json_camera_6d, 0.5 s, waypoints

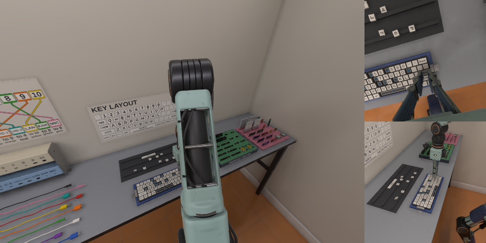R 6 276 787, 0 83 55, 90 -24 35, 16. Camera 716, 0 -83 -56
{"arm": {"position": [0.006, 0.276, 0.787], "rotation": [-0.426, -0.499, 0.755, 0.905, -0.237, 0.353], "gripper": 0.016}}

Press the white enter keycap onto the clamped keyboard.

{"arm": {"position": [0.006, 0.291, 0.795], "rotation": [-0.425, -0.500, 0.754, 0.905, -0.237, 0.353], "gripper": 0.016}}
